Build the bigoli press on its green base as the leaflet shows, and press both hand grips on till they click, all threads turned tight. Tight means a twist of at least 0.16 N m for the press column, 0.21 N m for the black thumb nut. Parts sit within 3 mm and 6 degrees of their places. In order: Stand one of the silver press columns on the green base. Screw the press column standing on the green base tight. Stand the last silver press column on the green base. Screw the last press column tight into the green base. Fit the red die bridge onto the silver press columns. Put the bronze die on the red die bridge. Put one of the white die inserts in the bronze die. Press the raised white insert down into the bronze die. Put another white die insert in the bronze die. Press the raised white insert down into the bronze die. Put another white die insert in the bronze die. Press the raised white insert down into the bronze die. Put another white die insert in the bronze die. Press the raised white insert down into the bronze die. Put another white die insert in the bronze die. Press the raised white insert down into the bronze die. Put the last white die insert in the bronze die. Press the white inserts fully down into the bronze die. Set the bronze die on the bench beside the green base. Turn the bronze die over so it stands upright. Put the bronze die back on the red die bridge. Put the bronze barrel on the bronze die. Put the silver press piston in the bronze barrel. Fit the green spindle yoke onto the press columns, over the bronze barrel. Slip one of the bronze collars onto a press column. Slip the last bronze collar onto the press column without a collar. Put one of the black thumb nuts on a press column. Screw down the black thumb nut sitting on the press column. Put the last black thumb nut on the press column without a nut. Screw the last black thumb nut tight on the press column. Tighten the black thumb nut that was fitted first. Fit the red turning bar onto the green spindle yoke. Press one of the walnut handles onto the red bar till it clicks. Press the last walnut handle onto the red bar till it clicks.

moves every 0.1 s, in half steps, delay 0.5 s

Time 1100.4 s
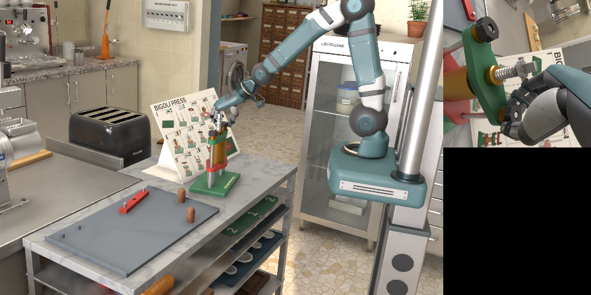C519 R509616643499592538400500496021t514528624i525564626m506564625e599509600

R501496504479530506500t510531488
R501498506481530505500
R503498506481530507500
R503498506481530509500
R503498506481530509500t512530489m499484494
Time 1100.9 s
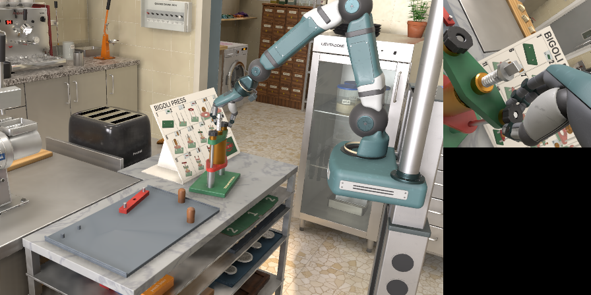C519 R508616643504598518402500522021t511528624i525563625m507564625e598509601

R505498507482530511500
R505500507482532511500t515530488m498484493
R505500507482532513500
R505500507484530515500
R507500507484530515500t517531488m499483493
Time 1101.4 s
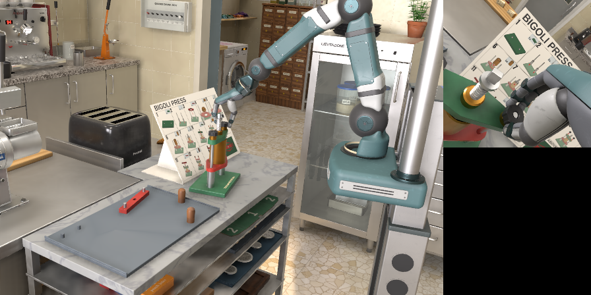C519 R508616643499600499412500547020t510528624i525562625m507565625e598509602

R507500507484530515500
R507502507485530517500t521530488i496485494m500482492
R507502505485530521500
R507502503485528521500
R507502503486526523500
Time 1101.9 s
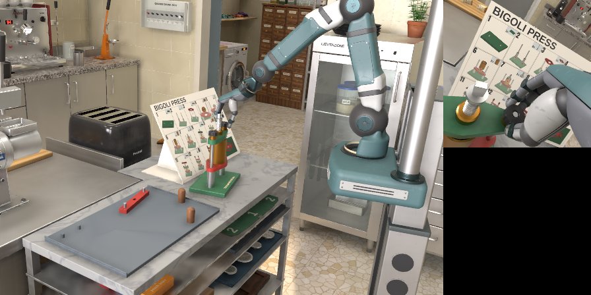C519 R508616643485598485428499570020t507529623i525561625m506566625e599509602

R509500505489522520500t505527489i497484494
R511498506494514511500t497520492m500483492
R511496504t494520492i497484494m500482492
Rt493521492
R511494502500500498500t492522492i497486495
